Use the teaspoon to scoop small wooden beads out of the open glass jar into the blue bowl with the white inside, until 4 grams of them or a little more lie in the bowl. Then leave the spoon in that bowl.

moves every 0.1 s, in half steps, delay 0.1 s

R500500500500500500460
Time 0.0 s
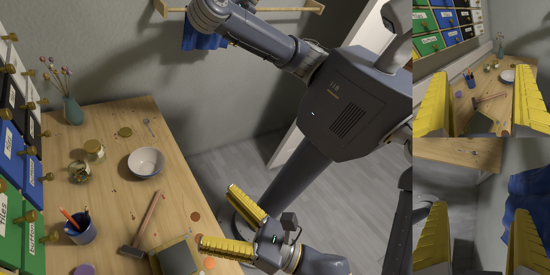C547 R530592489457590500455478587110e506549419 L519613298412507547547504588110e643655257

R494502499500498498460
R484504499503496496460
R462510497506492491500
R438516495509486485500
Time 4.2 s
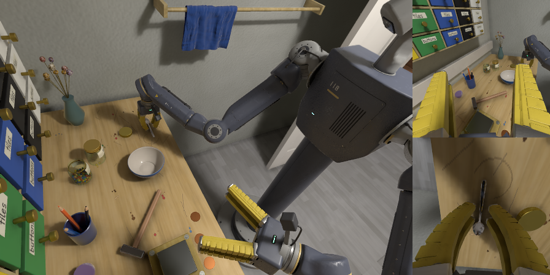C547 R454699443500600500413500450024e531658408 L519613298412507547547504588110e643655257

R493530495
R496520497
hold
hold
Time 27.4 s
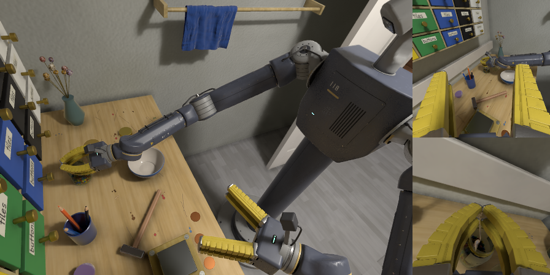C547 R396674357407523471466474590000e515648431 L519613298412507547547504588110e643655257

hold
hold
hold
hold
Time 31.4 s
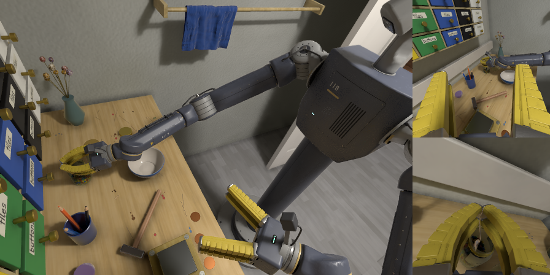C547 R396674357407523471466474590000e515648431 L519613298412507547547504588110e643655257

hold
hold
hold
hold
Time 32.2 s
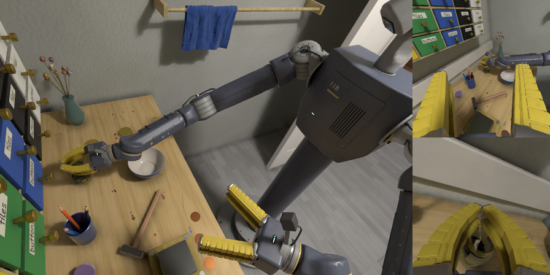C547 R396674357407523471466474590000e515648431 L519613298412507547547504588110e643655257

hold
hold
hold
hold
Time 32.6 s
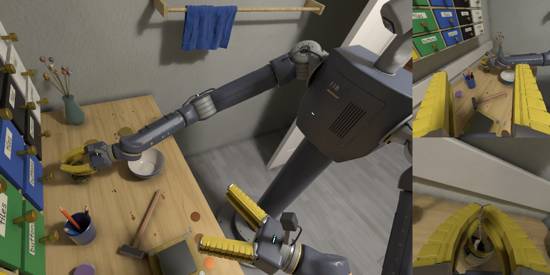C547 R396674357407523471466474590000e515648431 L519613298412507547547504588110e643655257

hold
hold
hold
hold
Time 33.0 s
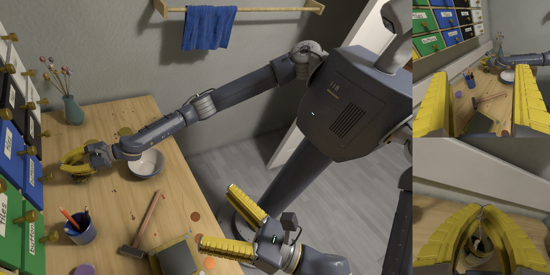C547 R396674357407523471466474590000e515648431 L519613298412507547547504588110e643655257

hold
hold
hold
hold
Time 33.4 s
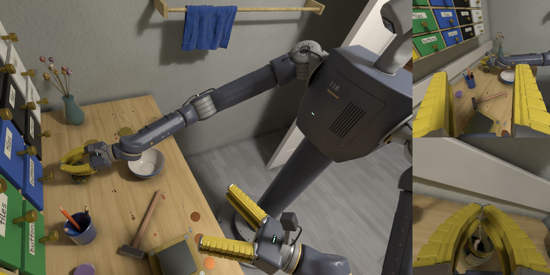C547 R396674357407523471466474590000e515648431 L519613298412507547547504588110e643655257

hold
hold
hold
hold
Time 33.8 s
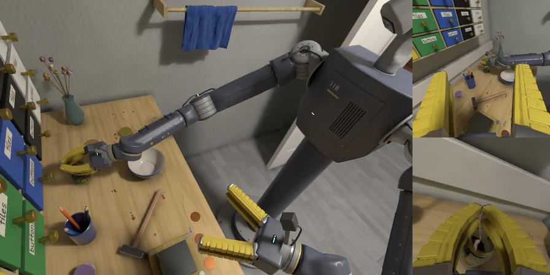C547 R396674357407523471466474590000e515648431 L519613298412507547547504588110e643655257

R503502505497498504500e500504510
R509502508495496507500
R512504514498494512500
R514502513503494515500
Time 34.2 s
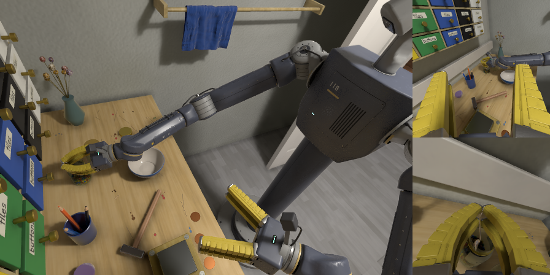C547 R397674358407521470465475590000e516649433 L519613298412507547547504588110e643655257

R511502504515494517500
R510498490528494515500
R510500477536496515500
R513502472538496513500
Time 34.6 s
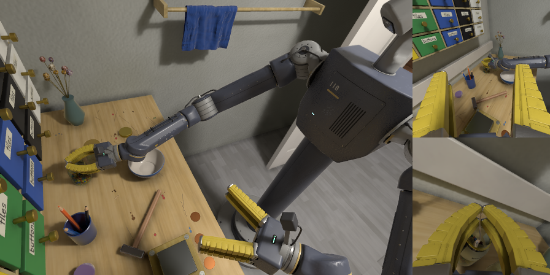C547 R399674359406514467465463586000e518652435 L519613298412507547547504588110e643655257

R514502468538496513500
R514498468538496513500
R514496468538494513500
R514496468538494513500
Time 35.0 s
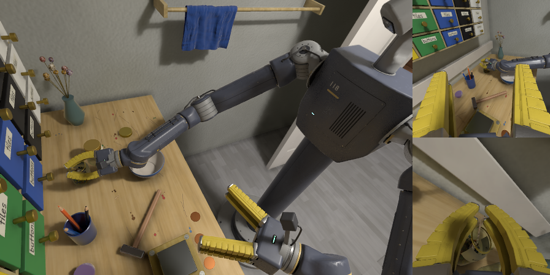C547 R402674353406513469467438571010e517650432 L519613298412507547547504588110e643655257

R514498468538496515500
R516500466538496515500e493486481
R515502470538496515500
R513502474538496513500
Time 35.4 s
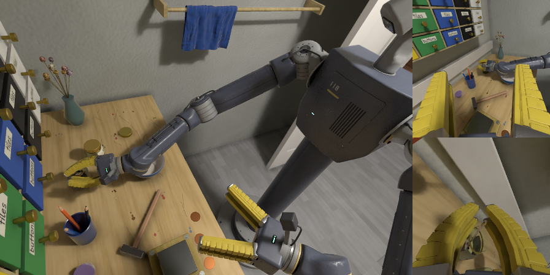C547 R405674346406512469473418551011e516648428 L519613298412507547547504588110e643655257

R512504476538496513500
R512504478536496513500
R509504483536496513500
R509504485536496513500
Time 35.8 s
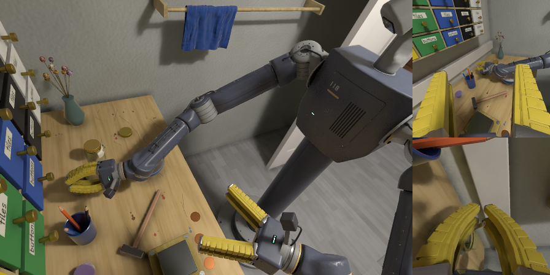C547 R408674341405511469480405526003e516646425 L519613298412507547547504588110e643655257

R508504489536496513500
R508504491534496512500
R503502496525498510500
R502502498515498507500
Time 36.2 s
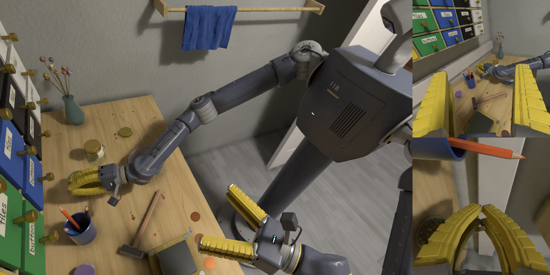C547 R409675339405510469489401501000e515645423 L519613298412507547547504588110e643655257

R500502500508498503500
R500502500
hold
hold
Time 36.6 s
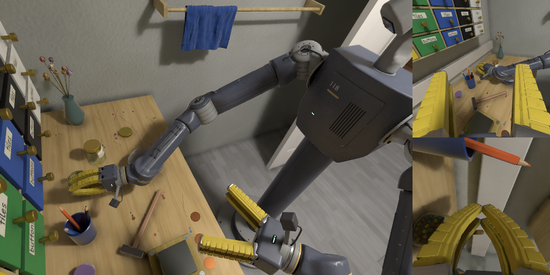C547 R410675339405509469492401493000e515645423 L519613298412507547547504588110e643655257

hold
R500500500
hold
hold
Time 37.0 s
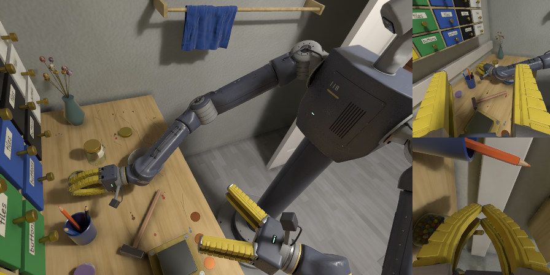C547 R410675338405509469492401493000e515645423 L519613298412507547547504588110e643655257

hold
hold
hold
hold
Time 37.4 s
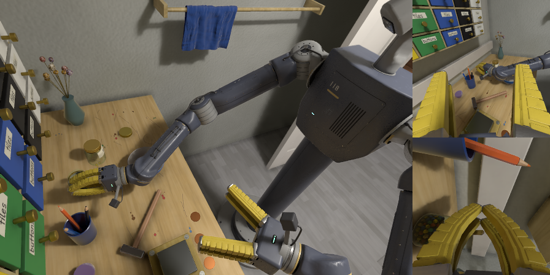C547 R410675338405509469492401493000e515645423 L519613298412507547547504588110e643655257

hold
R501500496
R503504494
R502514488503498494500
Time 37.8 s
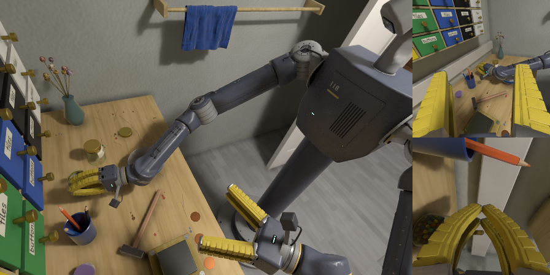C547 R410675338405509469492401493000e515645423 L519613298412507547547504588110e643655257

R500528488506496487500
R496540487510494477500
R494554491513492472500
R491558494513492470500
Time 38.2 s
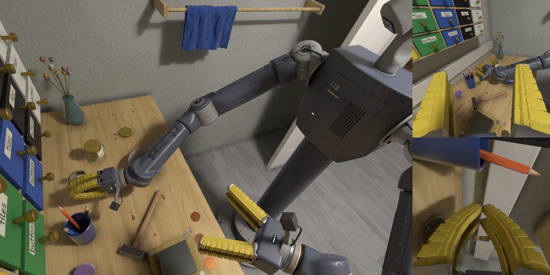C547 R410680336407518467484402489000e516644420 L519613298412507547547504588110e643655257

R490554498511492473500
R491542505507494481500
R492534511
R489520516
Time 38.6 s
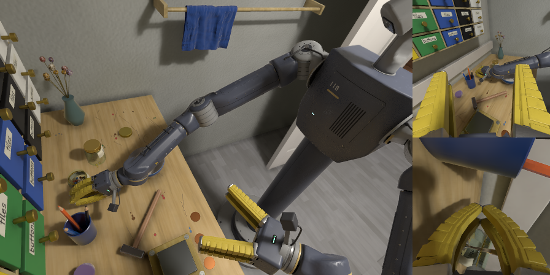C547 R408691336414537465469407481000e515641415 L519613298412507547547504588110e643655257

R489510518500500498500
R487502518
R485500518
R485500518
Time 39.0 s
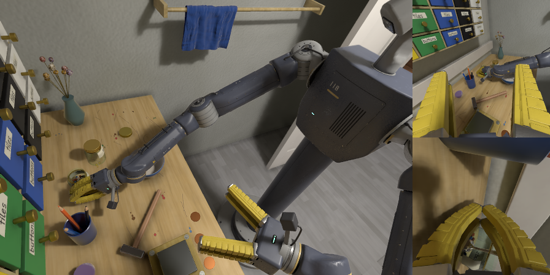C547 R406694339415538465467408480000e515641415 L519613298412507547547504588110e643655257

R486498520
R486500520
R487500518
R490500510
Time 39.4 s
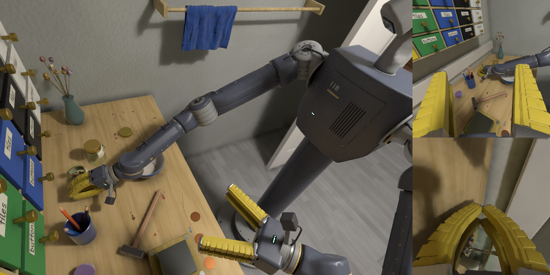C547 R403694343415538465467408480000e515641416 L519613298412507547547504588110e643655257

R495500507
hold
R500500502
hold
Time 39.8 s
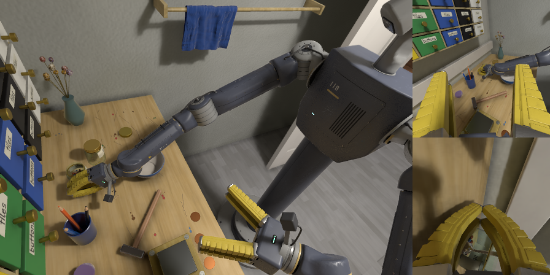C547 R401694344415538465467408480000e514640416 L519613298412507547547504588110e643655257

hold
hold
hold
hold
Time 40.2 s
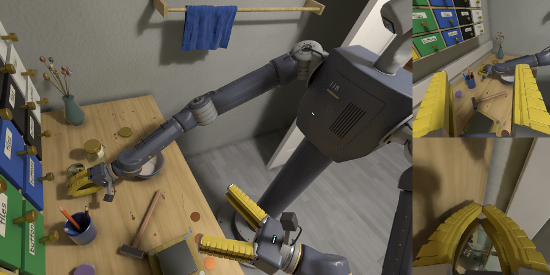C547 R401694345415538465467408480000e514640416 L519613298412507547547504588110e643655257

R507498497498502500500
R513494494494502497500
R525488494487506496500
R535480500479508494500e493514560
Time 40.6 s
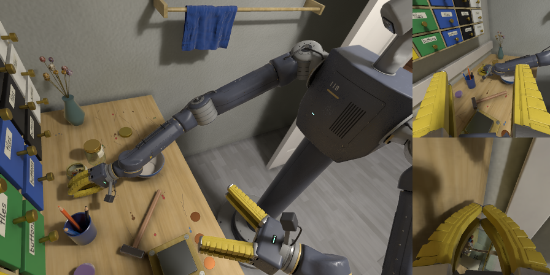C547 R403693344415538465466408482000e514641418 L519613298412507547547504588110e643655257

R539476509471510491500
R536470517467510490518
R531470518465510492500
R527470517465510494500
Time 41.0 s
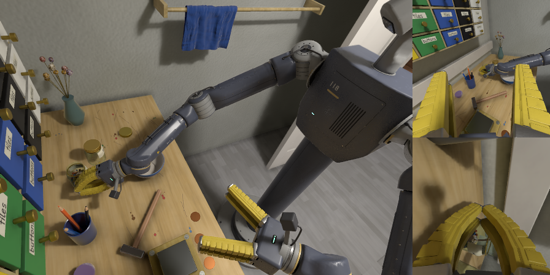C547 R410688345414537464460408501000e513644431 L519613298412507547547504588110e643655257

R517470517464510496500
R510470514464510496500
R501474514462510497500
R500474512462508499500
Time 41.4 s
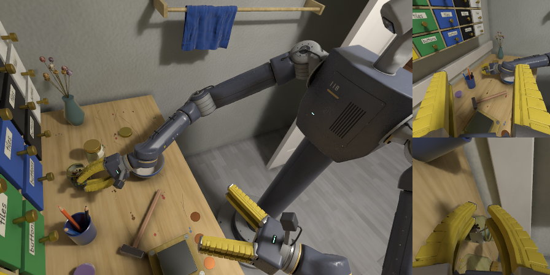C547 R414682349413531462457414527020e516650440 L519613298412507547547504588110e643655257

R498476514464508500500
R496476513464508498500
R493482515464506498500
R491486515464504498500
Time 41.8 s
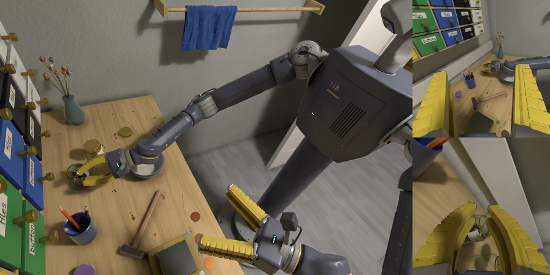C547 R413677351411523460458425551020e520655442 L519613298412507547547504588110e643655257

R492492513464504496500
R490494512466504496500
R492496511474504497500
R494498509484502499500
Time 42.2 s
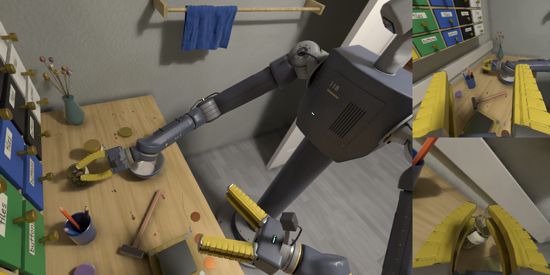C547 R412675354411515457457441569020e524661441 L519613298412507547547504588110e643655257

R498498502492502501500
hold
hold
R500500500500500500500
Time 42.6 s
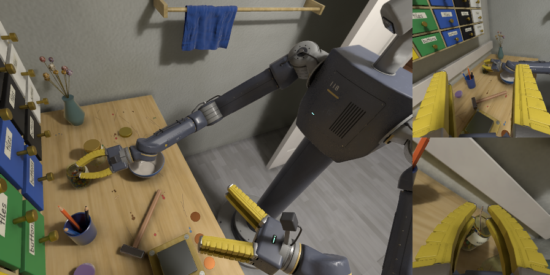C547 R411675355410512458458447574020e526663440 L519613298412507547547504588110e643655257

hold
R500500500
hold
hold
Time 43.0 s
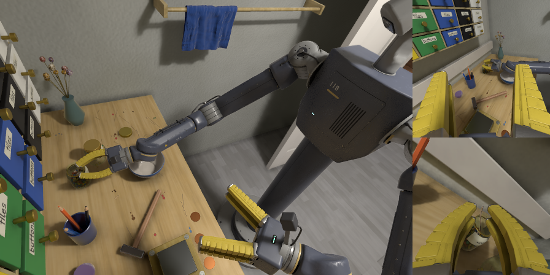C547 R411675355410512458458447574020e526663440 L519613298412507547547504588110e643655257

hold
hold
hold
hold
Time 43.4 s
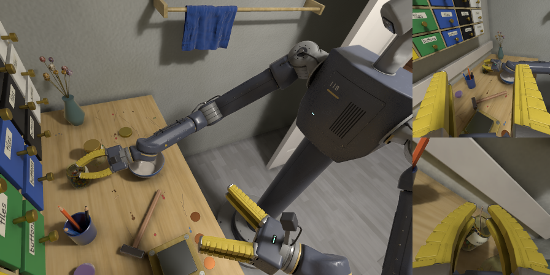C547 R411675355410512458458447574020e526663440 L519613298412507547547504588110e643655257

R498500500
R494500497500500502500
R487500494499500504500
R481502491501498506500
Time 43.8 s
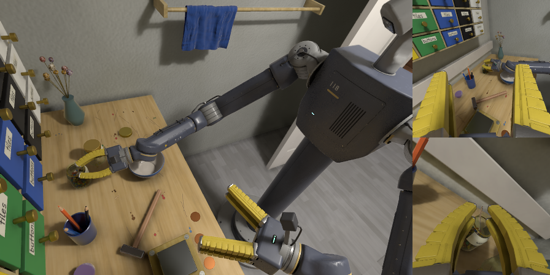C547 R410675355410512458458447574020e526663439 L519613298412507547547504588110e643655257

R479500490501498506500
R481502491501498506500
R487500492
R491502496499500504500
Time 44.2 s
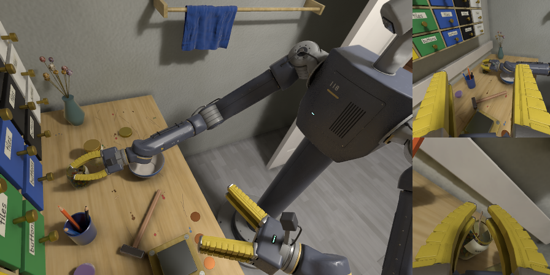C547 R406675353410508456460445573020e527663432 L519613298412507547547504588110e643655257

hold
hold
hold
R500500500500500500480
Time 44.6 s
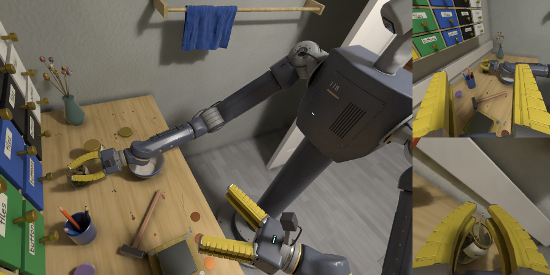C547 R405675353410506456460445573020e528663429 L519613298412507547547504588110e643655257

hold
hold
hold
hold
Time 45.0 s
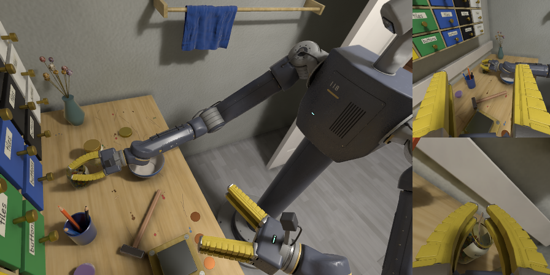C547 R405675353410506456460445573009e528663429 L519613298412507547547504588110e643655257

hold
hold
hold
hold
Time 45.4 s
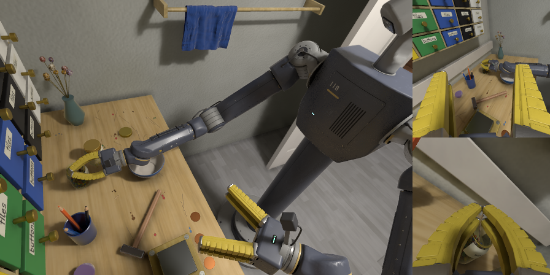C547 R405675353410506456460445573000e528663429 L519613298412507547547504588110e643655257

hold
hold
hold
hold
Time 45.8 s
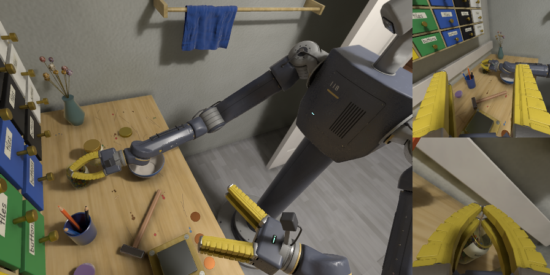C547 R405675353410506456460445573000e528663429 L519613298412507547547504588110e643655257

hold
hold
hold
hold
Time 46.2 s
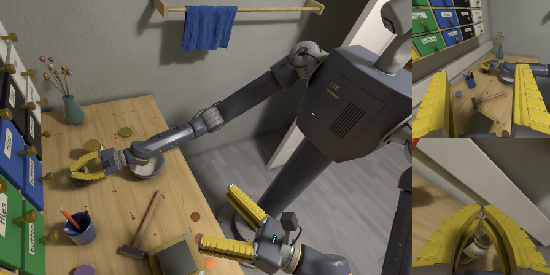C547 R405675353410506456460445573000e528663429 L519613298412507547547504588110e643655257

hold
hold
hold
hold
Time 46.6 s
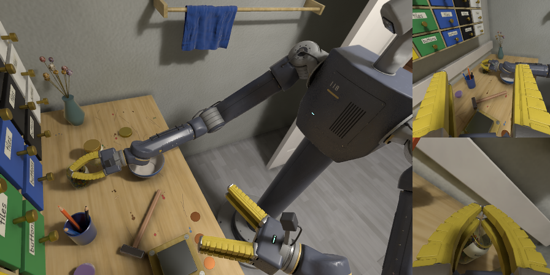C547 R405675353410506456460445573000e528663429 L519613298412507547547504588110e643655257

hold
hold
hold
hold
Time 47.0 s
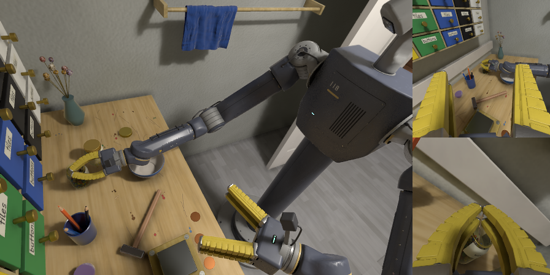C547 R405675353410506456460445573000e528663429 L519613298412507547547504588110e643655257

hold
hold
hold
hold
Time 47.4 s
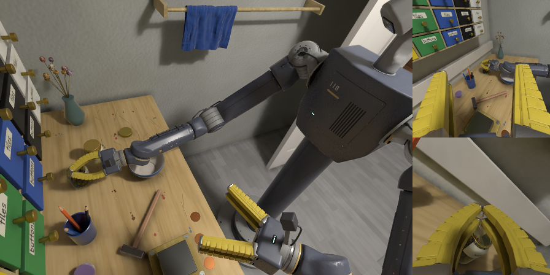C547 R405675353410506456460445573000e528663429 L519613298412507547547504588110e643655257

hold
hold
hold
hold
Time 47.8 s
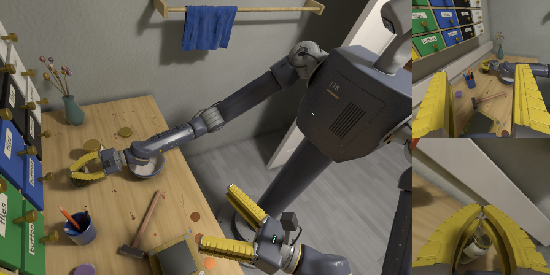C547 R405675353410506456460445573000e528663429 L519613298412507547547504588110e643655257

hold
hold
hold
hold
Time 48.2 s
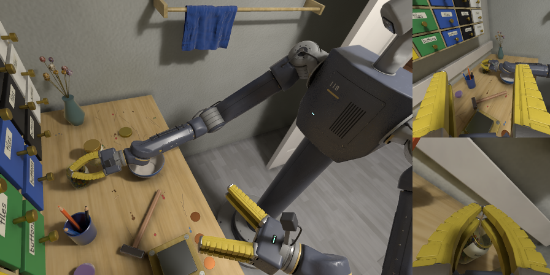C547 R405675353410506456460445573000e528663429 L519613298412507547547504588110e643655257

hold
hold
hold
R500498498
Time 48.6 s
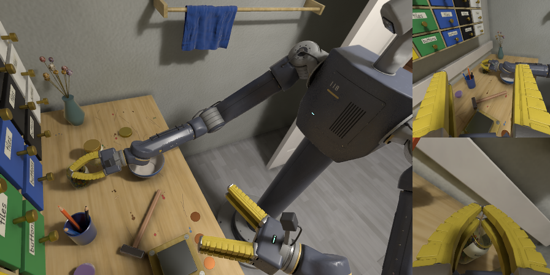C547 R405675353410506456460445573000e528663429 L519613298412507547547504588110e643655257

R501496496502502498500
R499492494504502499500
R498488489508502499500
R500490486512504500500
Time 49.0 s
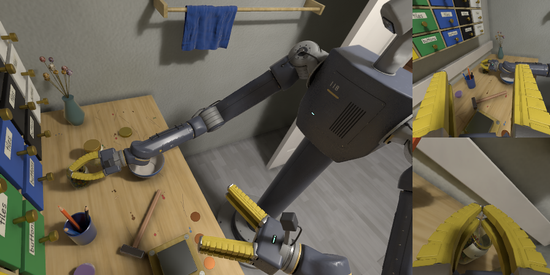C547 R405674352410507457461444573000e527662429 L519613298412507547547504588110e643655257

R501490482516504501500
R504494478522504504500
R504496478525502507500
R505498481521502506500
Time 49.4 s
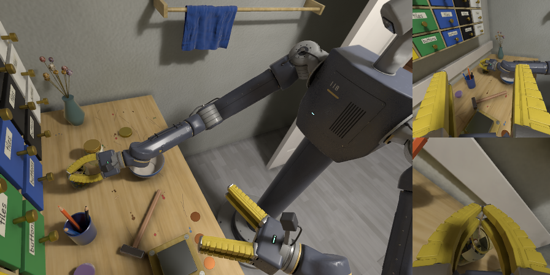C547 R405672349409511461463436567000e524659429 L519613298412507547547504588110e643655257

R504500489514502502500
hold
R500500498502500500500
hold
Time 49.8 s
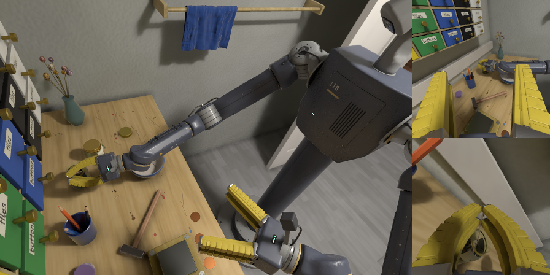C547 R406672346408513463466428560000e523657427 L519613298412507547547504588110e643655257

hold
hold
hold
hold
